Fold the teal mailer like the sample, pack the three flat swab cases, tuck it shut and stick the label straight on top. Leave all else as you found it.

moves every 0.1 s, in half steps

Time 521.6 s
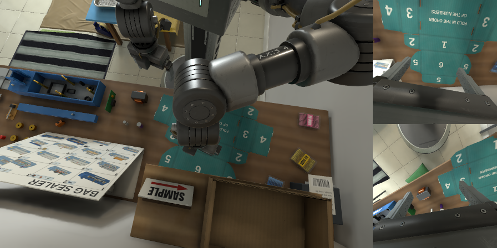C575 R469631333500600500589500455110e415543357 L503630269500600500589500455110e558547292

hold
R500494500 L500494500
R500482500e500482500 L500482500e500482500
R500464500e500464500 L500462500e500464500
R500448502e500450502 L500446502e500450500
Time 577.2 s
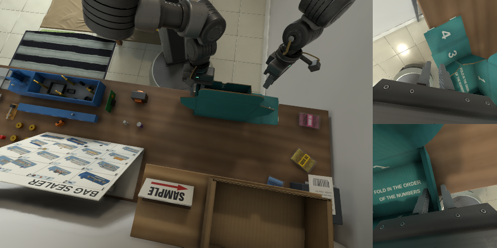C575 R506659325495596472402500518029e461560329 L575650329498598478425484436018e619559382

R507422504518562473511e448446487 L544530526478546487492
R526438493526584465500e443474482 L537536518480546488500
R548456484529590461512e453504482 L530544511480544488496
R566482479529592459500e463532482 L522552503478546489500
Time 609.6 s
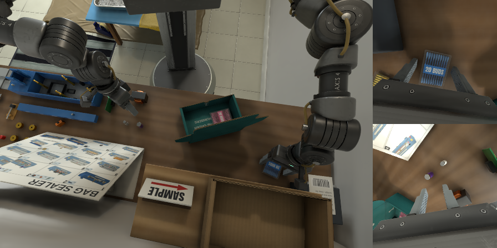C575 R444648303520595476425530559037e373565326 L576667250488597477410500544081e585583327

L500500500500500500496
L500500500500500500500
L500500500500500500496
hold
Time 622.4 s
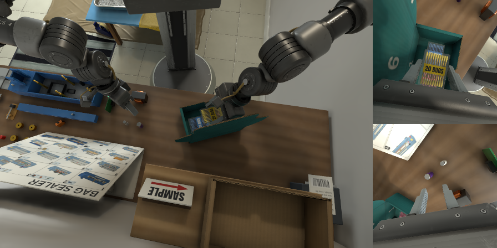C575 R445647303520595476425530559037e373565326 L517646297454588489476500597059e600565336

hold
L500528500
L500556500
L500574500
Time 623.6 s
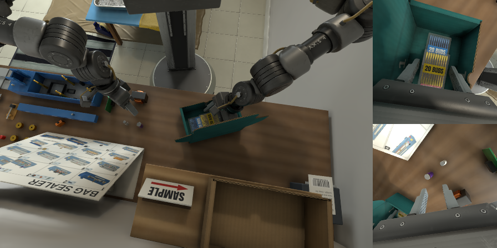C575 R445647303520595476425530559037e373565326 L517662297454588489476500597071e599576334

L500470500492490498500
L500440500486480497500e508454510
L498408508484482499500
L498398520488490499500
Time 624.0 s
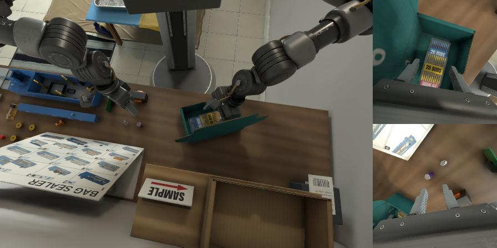C575 R445648303520595476425530559037e373565326 L517655297457588480468506595071e600570336

L496396540496504501500
L499408555507514504500
L498428557514516503500
L499452545516514499500
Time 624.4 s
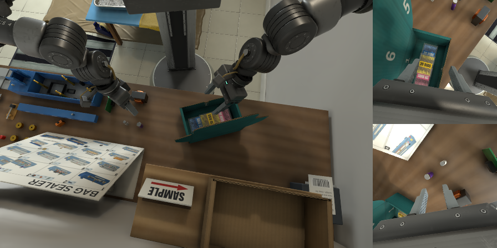C575 R445647303520595476425530559037e373565326 L517635307454587482472505596071e604559341

L498478526513508499500
L498492510
hold
hold
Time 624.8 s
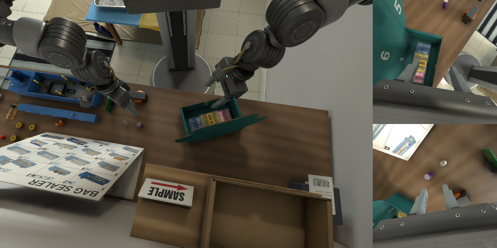C575 R444648303520595476425530559037e373565326 L516632310455588488475500597071e604556342

hold
B497500505
B488500519
L502498502 B477499538
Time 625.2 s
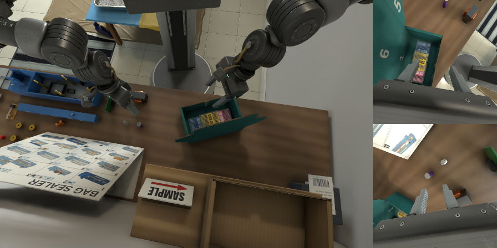C575 R446648303520595477424530558037e375565326 L518633311455588488474500597071e605556346

R505494507 B470498553
R507494508 L506494509 B469498556
B473499546
B483499527
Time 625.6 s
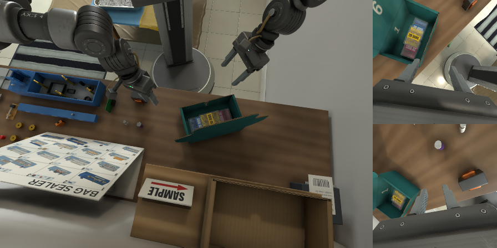C575 R464647313523595479416530546037e390565324 L534632332457588481460500592071e615556377

R493504494
L493504492
hold
hold
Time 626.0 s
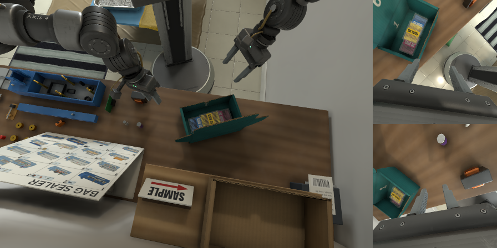C575 R465648313524595480416530544037e391565324 L535632333457588481459500591071e615556380

hold
hold
hold
L500500498
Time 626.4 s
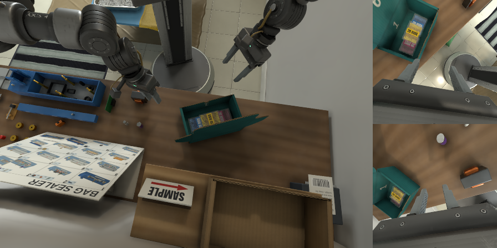C575 R465647313524595480416530545037e391565324 L535632333457588481459500591071e615556380

hold
hold
hold
R508470483505508495500 L508490481
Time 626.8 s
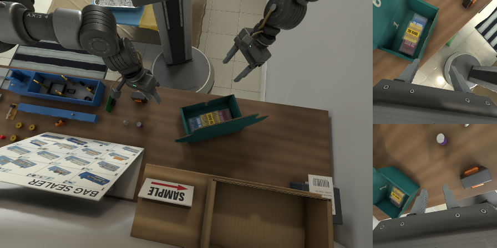C575 R465647313524595480416530545037e391565324 L535632333457588481459500591071e615556380

R518438465510516490500 L518480463500502498493
R530406447517526485500 L526468444
R536396444524532485500 L531466439501506496485
R544390440530536484500 L534464436499508496500
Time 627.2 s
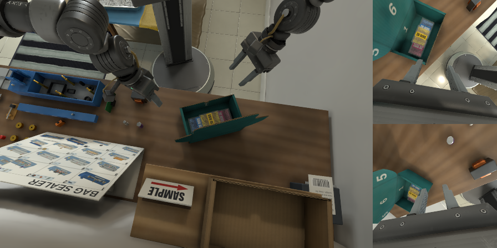C575 R469635306528595485424532557037e391558325 L538628326458589481460500591058e613554379

R546392438534538483500 L535464434497512493492
R552394438536540483500e556456498 L535464432497512493500
R558398439538538486500e574448499 L535466432497514493492
R566408438537538488500e598440502 L535470430497512493500
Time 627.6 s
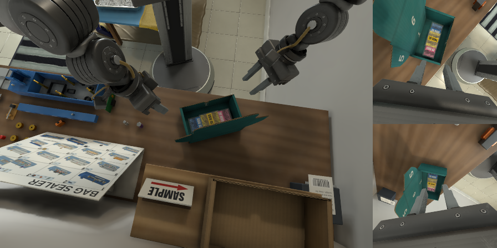C575 R480612293537593500447521582037e401550325 L546620311460590484468503595040e607549375

R577416435537536488500e622446504 L538476428497512495496
R593438430533536489500e654462504 L536486426499510496500
R601458430531532490500e676484511 L534494426498508498500
R588484441522526492500e657506513 L526502438
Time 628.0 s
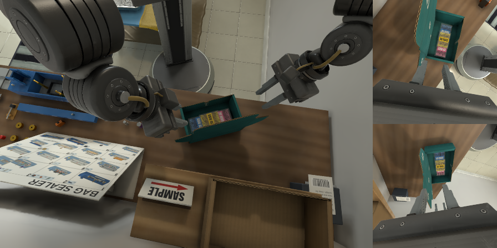C575 R496599281545588513469502595037e429542326 L552617297461591486475504597036e597547369

R564498458513516495500e610518511 L518504455
R535506479 L507504477
R512504492500504498500
L498500500
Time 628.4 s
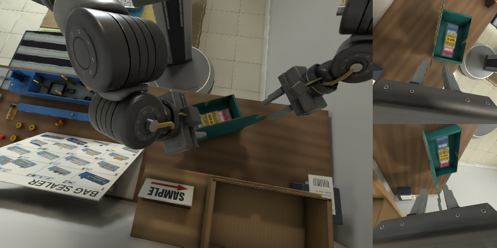C575 R505599275548587515475497597037e444545328 L555618291461591486476504597036e592548365

hold
hold
hold
R511522504500500500497 L490518498500500500497
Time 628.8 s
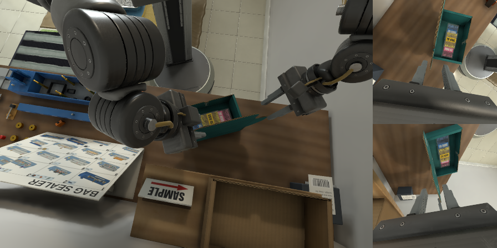C575 R505600275548586515476497597037e443545327 L555618291461591486475505597036e593548365

R523546509500500500494 L481538494500500500494
R532564511 L475554493
R533564509498500500486 L480552490500500500486
R530556515496500499500 L483546494
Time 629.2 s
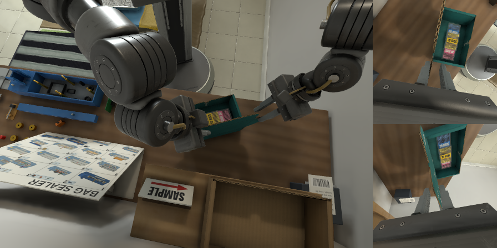C575 R510610277548587514476497597017e443551325 L551626290461591486476504597016e592553363

R523544519492500498483 L484534497500500500483
R513524515 L488520499
hold
hold
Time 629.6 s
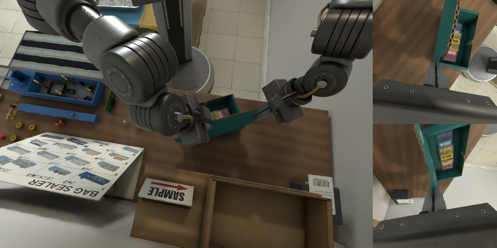C575 R512615280549587511475501597002e439554323 L550630289461591486475505597002e591556361

R507510497498502500500
R505512503480502496500
R504512511461502492500
R501514513440502485500
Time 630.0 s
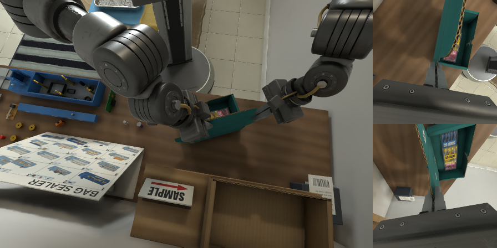C575 R512615280551586500476514596002e429555321 L550630289462591486475505597002e591555361

R504514511428500481500
R504516509419500479500e401538495
R507516508415498476500e421544497 L495508497
R507518508415498476500
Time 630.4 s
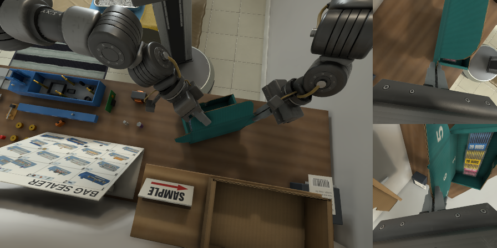C575 R512615282561567458481563575002e409560320 L550630289462591486475505597002e591555361

R509516508421498477500
R509514506430498481500
R509512504444498484500
R510508500479498493500
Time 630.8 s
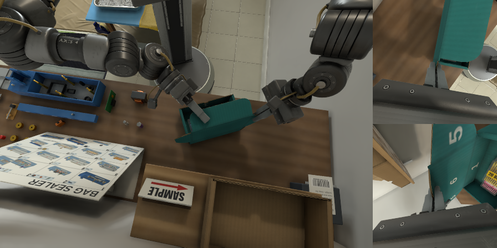C575 R511617284567533434490593536002e400578320 L550630289463592486475505597002e590555361

R511504498518498502500e513478499
R513500497549498510512e531424498
R513498497560500515500e541416501
R509498498564500516528e542426503
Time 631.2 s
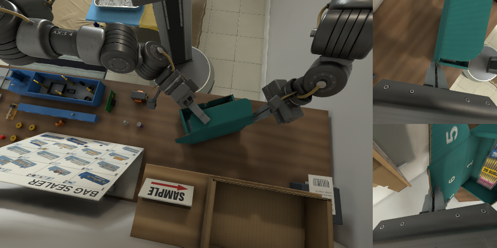C575 R512616284566550443485582555008e404568320 L550630289462591486475505597002e591555361

R497492497557502512500
R481480504541502509509
R473470513522500505500
R470464516504494509500 L498508500500500502516
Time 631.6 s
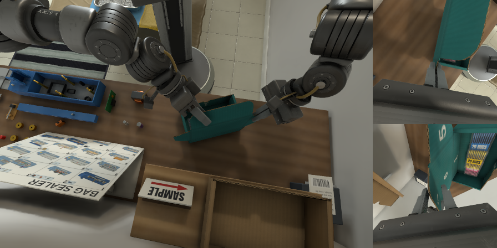C575 R510613284562568460481562576031e406560321 L549630289462591486475505597002e590555361

R470466518485474523500
R470464514469452540500
R467466511458432552500
R463468509457422556503e511428525 L503498503501500496500
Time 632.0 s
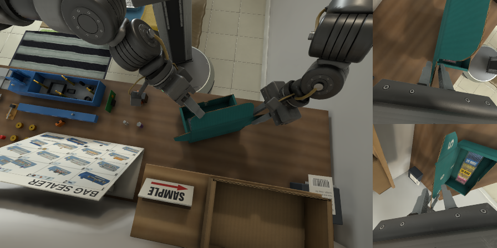C575 R505608287557574463455565561031e405550324 L549631289461591486475504597018e591556361

R459476499459416557500e513434525 L513494505503500486500
R457482489462412555500e517442524 L521490507505500477500
R456492478464410552500e521454519 L525488505508500471500
R457498472469408551500e529458518 L527488506509498469500
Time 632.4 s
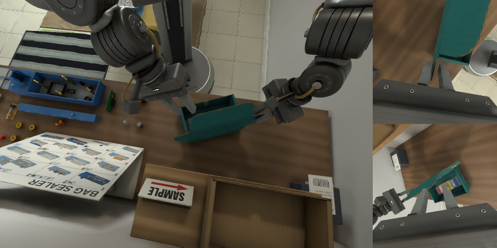C575 R497603286546584471414550507034e408538329 L552630290471595488476505597018e585552360

R459500471472406547500e535462516 L529488508509498469500
R461504471474402546503e544466514 L527490510506498471482
R467514473477400542500e553474509 L517492506
R475528472481398541500e566484506 L506498501502500492500
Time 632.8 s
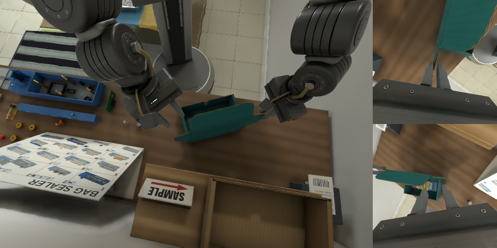C575 R488604280532593482423514437037e416532331 L557627291490599493476505597003e576547358

R487538475486398538500e576500500 L502500500
R498544479489396534500e582520491
R502548482491394531500e583538485
R503546486497398526500e585546485
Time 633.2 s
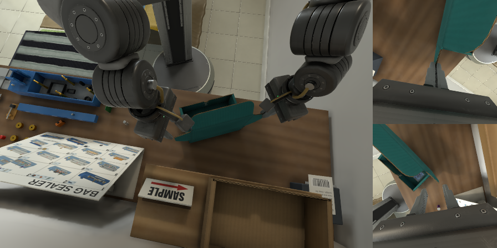C575 R487612276519598492480496402037e431535330 L557627291490599493476504597002e576547358

R503536488498416520500e576540490
R504526493499440514500e558532496
R501514496498468508500
hold
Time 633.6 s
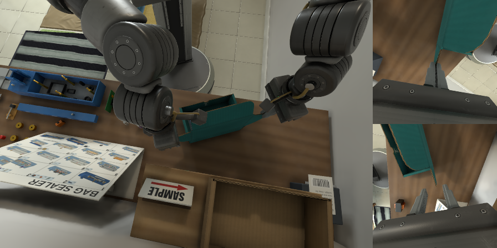C575 R488617274512599498522496402037e442541329 L557627291490599493476504597002e576547358

R498500500500498500500
hold
hold
R504522499502498500493
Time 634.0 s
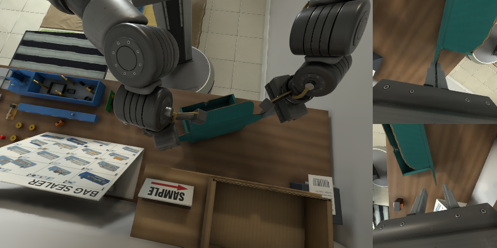C575 R487618274511599498524496403037e442541329 L557627291491599493476504597002e576547358

R506542499502498500479
R508554500
R506546499500500500464
R504530499
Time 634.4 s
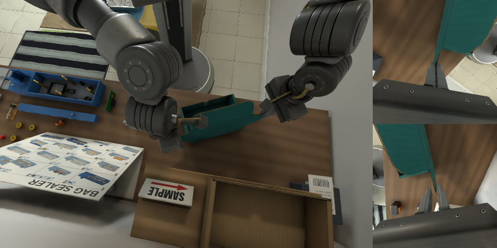C575 R489626274511599499525497403007e443546327 L557627291490599493476504597002e576547358

hold
hold
R500508502500502500500 L500502500500498500500
R499508506500516500500 L499502506502482500500
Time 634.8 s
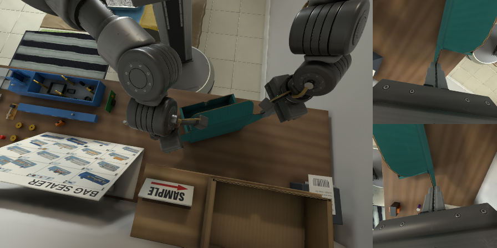C575 R489627274511599499525496403002e443546327 L557627291491599493476505597002e576547358

R499508514500538498500 L495502515502460502500
R498510526502566498500 L488502526502432502500
R503510535503590497500 L481502533501408504500
R510510541503608495500 L473502531501392504500
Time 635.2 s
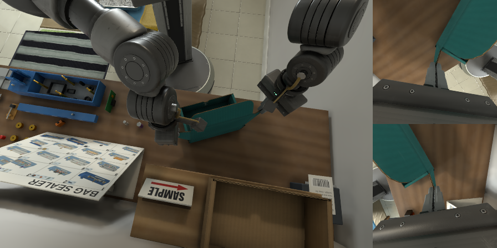C575 R488627278511599494487496401002e436546325 L555628296493599489440504580002e583548360

R517510543503616495500 L466502527501384506500e512504503
R526510540501620494500e501506496 L459502520499382506500e490492498
R531512537498618491500e514500501 L455504517495382505500e474480497
R532514533492604488500e515492505 L456506513489396506500e475486495
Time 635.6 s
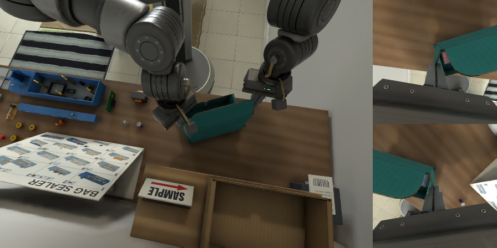C575 R493627286508599486422497438002e435547325 L548628300500599484401503516002e583547361

R526518532484586486500e507496504 L462512514483414504500
R514524530475554484500 L473518521471446502500
R504532531465528484500 L482524527464472496500
R495538534456510485500 L487530532457490493500
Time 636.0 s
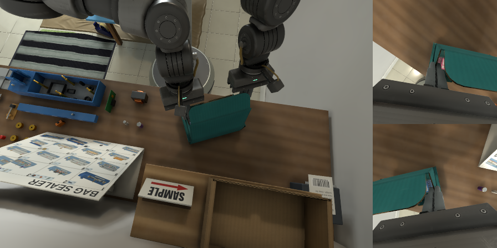C575 R496630291509594466403500474002e433546325 L543631304510594466403501474002e583547361

R491540533454504486500 L489532532455496490500
R491542531455502488500 L491536531455500490500e476510487
R493542525457500489500 L493536525457500489500e445502478
R493538521463500490500e558514504 L494532519463500490500e432500475
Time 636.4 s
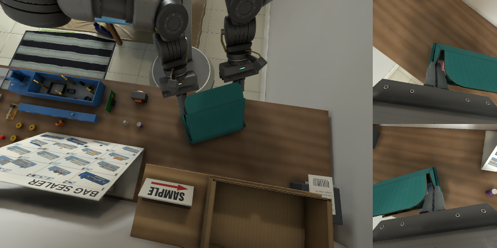C575 R495637297516578439403501476002e435550324 L541638310517578440404499473002e579549358

R495530515471500492510e567502512 L495524513471500494500e427500478
R494518509484500497507e547496512 L496514507484502497500e453498488
R495508503496500499509e517498506 L499506504
R494498507 L500502502500500500500
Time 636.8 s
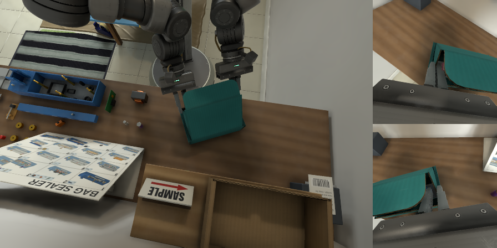C575 R494641299519568429403501476008e444550325 L541641311519568429404499474002e569548355

R491492512
R489486524e517468518
R485478530e525454528 L500500500
R468464524502506498500e495444523
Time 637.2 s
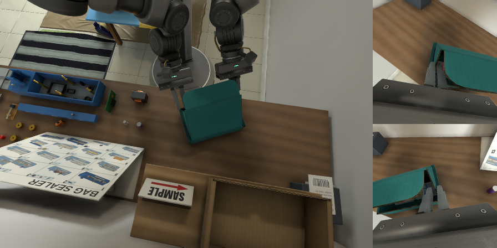C575 R492638303519568429403502476012e446545328 L540641311519568430404500473002e568549355

R452450512509514494510e450444514
R459430501529538478500e415432517
R480414500546562465508
R510406502559578455500
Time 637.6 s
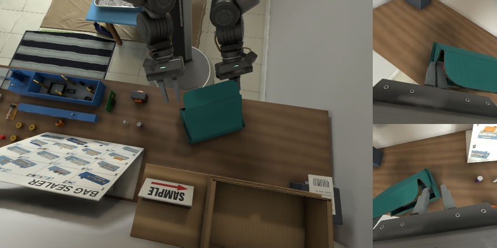C575 R484626304513577438401516500030e433532332 L540641311519569430404500473002e568548355

R531416507563580454507
R560444505563582454500
R581476503563582454507
R598500502563582454500
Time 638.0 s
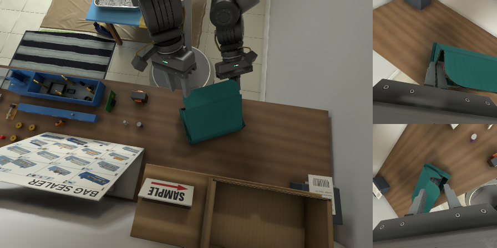C575 R494614305513593467425531559044e428530332 L540641312519568430404500473002e568548355

R602508503561580454500
R593520504553568460500
R579532503541554470500e520562474
R549540500525532481500
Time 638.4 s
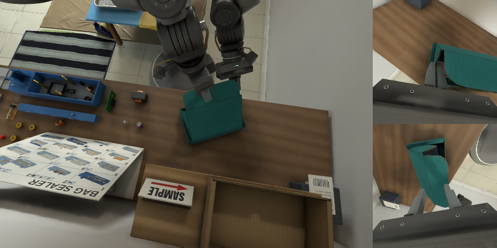C575 R512618306529596493469517594044e433543326 L540641311519569430404500473002e568548355

R520536500
R504524501
hold
hold
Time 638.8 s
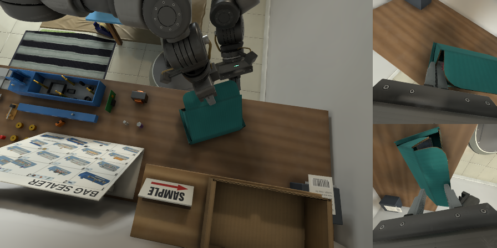C575 R515622306532595495475514596044e433547324 L540641311519569430404500473002e568549355

hold
L502500500498500502510
L503498503
L504496509
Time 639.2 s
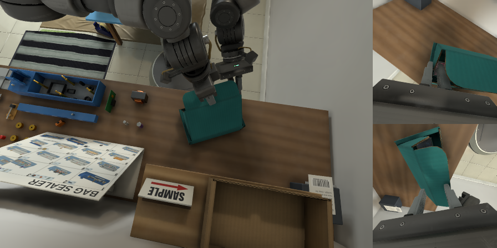C575 R515623306532595495475514596044e433547324 L541641312519568429404499473012e568549355

L501492516
L497486526e480474506
L500480529502500502500e489466512
L532474511510502510500e584472536
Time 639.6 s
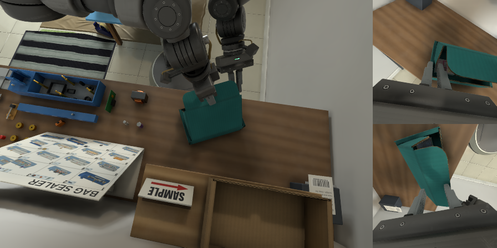C575 R515622306532595495475514596044e433547324 L541638316518569429404498473012e566545356

R500502500 L567470484518504520512e680490569
R500510500500498500500 L575474438524504530500e700518579
R502518500500494502500 L554482401529506537527e648538564
R496522501500494500500 L507502381533508538500e560548515
